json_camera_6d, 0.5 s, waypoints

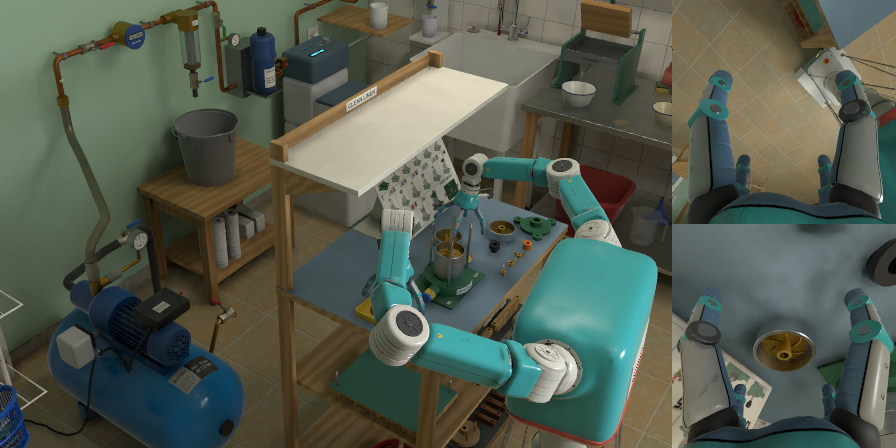R 401 3 2593, -17 86 48, -36 40 -84, 126, tips 0 -81 119, 80 0 119, 0 80 119, -79 0 119. L 134 181 1866, 0 84 55, 47 -48 74, 126, tips 0 73 123, 73 0 123, 0 -73 123, -73 0 123. Base. Camera 1486, 0 -84 -55
{"right": {"position": [0.401, 0.003, 2.593], "rotation": [0.917, 0.318, -0.243, -0.362, 0.403, -0.840], "gripper": 0.126, "thumb": [0.000, -0.081, 0.119], "index": [0.080, 0.000, 0.119], "middle": [0.000, 0.080, 0.119], "ring": [-0.079, 0.000, 0.119]}, "left": {"position": [0.134, 0.181, 1.866], "rotation": [-0.882, -0.258, 0.395, 0.472, -0.483, 0.738], "gripper": 0.126, "thumb": [0.000, 0.073, 0.123], "index": [0.073, 0.000, 0.123], "middle": [0.000, -0.073, 0.123], "ring": [-0.073, 0.000, 0.123]}, "base": [0.000, 0.000, 0.000]}

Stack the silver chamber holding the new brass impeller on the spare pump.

{"right": {"position": [0.400, 0.035, 2.615], "rotation": [0.917, 0.318, -0.243, -0.362, 0.403, -0.841], "gripper": 0.126, "thumb": [0.000, -0.081, 0.119], "index": [0.080, 0.000, 0.118], "middle": [0.000, 0.080, 0.118], "ring": [-0.080, 0.000, 0.118]}, "left": {"position": [0.134, 0.181, 1.866], "rotation": [-0.882, -0.257, 0.396, 0.472, -0.483, 0.738], "gripper": 0.126, "thumb": [0.000, 0.073, 0.123], "index": [0.073, 0.000, 0.123], "middle": [0.000, -0.073, 0.123], "ring": [-0.073, 0.000, 0.123]}, "base": [-0.001, 0.000, 0.000]}
